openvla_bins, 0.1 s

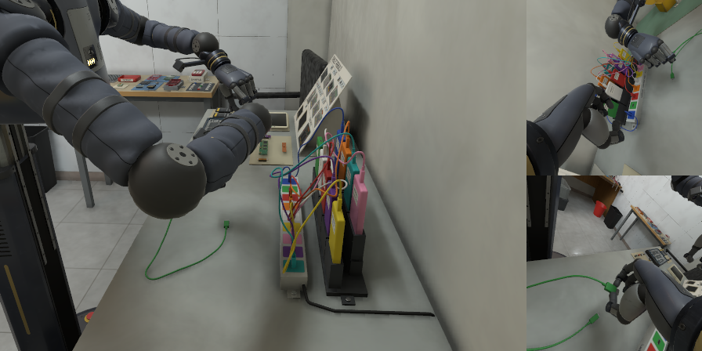R -118 20 930, -13 87 48, -58 -46 67, 4, tips 18 33 106, 18 60 108, 7 45 63, -10 42 56, -22 42 51. L -56 -165 1074, 32 90 30, -50 -11 86, 14, tips 17 -26 107, 17 -67 107, 6 -44 75, -10 -40 66, -21 -39 60. Base. Camera 1265, 1 -90 -44

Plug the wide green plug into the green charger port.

132 124 132 131 146 146 0 128 128 128 128 128 128 128 128 128 128 128 128 128 128 128 128 129 123 130 130 123 37 128 128 128 128 128 128 128 128 128 128 128 128 128 128 128 128 128 128
